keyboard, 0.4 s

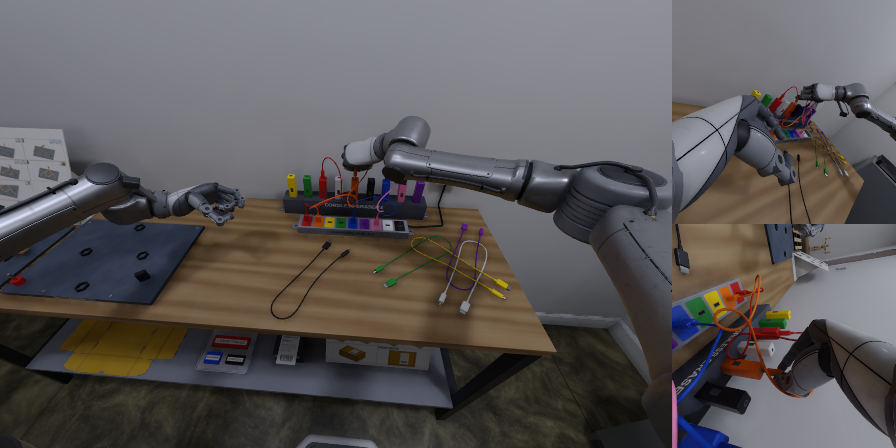R 60 383 672, 2 70 71, -100 -2 4, 0, tips 17 39 134, 17 61 136, 7 49 67, -11 47 60. L -237 377 454, 89 34 -31, -33 0 -94, 14, tips 16 -29 122, 18 -72 123, 7 -47 80, -11 -43 71. Base. Head 4 42. Camera 557, 0 68 74, 100 0 0

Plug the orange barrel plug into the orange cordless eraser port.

R> f6 s1
